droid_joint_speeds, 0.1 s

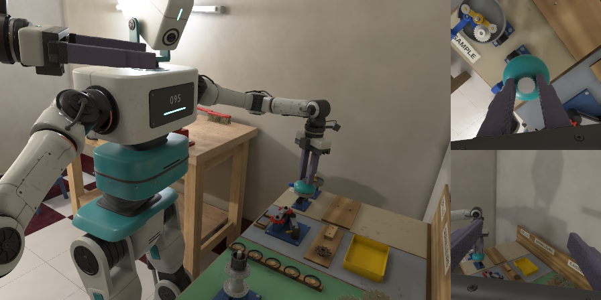R joints 44 55 56 139 -58 95 30, 253 -247 540, 70 71 -7, 71 -70 -6, 128. L joints 62 60 -57 96 -103 99 84, 469 363 110, 0 0 -100, 79 -61 0, 32. Torso joints 394. Base. Camera 613 -674 580, -39 85 -35, 90 44 6

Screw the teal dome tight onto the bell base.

[0.00, 0.00, 0.00, 0.00, 0.00, 0.00, 0.00, 0.00, -0.09, -0.03, 0.14, -0.02, -0.04, 0.06, 2.04, 0.75, 0.000, 0.000, 0.000, 0.00]
